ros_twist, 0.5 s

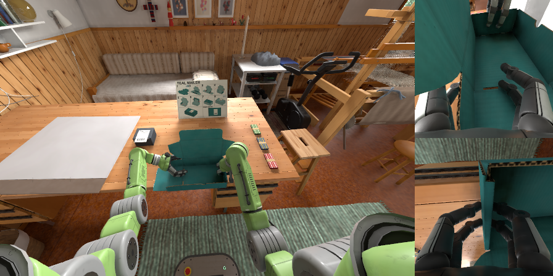R 521 -130 898, 28 8 -96, 0 100 9, 3, tips 18 -9 143, 18 11 143, -18 11 144, -18 -8 143. L 572 93 889, -2 -90 -44, -99 8 -12, 58, tips 18 37 147, 18 -37 146, -18 -37 147, -18 37 146. Base. Head -4 45. Camera 109 -7 1576, 71 -5 -71, -7 -100 0

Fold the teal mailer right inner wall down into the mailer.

right_twist: {linear: {x: -0.002, y: 0.002, z: -0.012}, angular: {x: -0.36, y: 0.00, z: 0.00}}
right_gripper: {position: 0.000}
right_thumb: {thumb_x: 0.000, thumb_y: -0.016, thumb_z: 0.010}
right_index: {index_x: 0.000, index_y: 0.021, index_z: 0.015}
right_middle: {middle_x: 0.000, middle_y: 0.025, middle_z: 0.019}
right_ring: {ring_x: 0.000, ring_y: -0.021, ring_z: 0.016}
left_twist: {linear: {x: 0.000, y: 0.000, z: 0.000}, angular: {x: 0.00, y: 0.00, z: 0.00}}
left_gripper: {position: 0.043}
left_thumb: {thumb_x: 0.000, thumb_y: 0.000, thumb_z: 0.000}
left_index: {index_x: 0.000, index_y: 0.000, index_z: 0.000}
left_middle: {middle_x: 0.000, middle_y: 0.000, middle_z: 0.000}
left_ring: {ring_x: 0.000, ring_y: 0.000, ring_z: 0.000}
cmd_vel: {linear: {x: 0.000, y: 0.000}, angular: {z: 0.000}}
head: {pan: 0.00, tilt: 0.00}
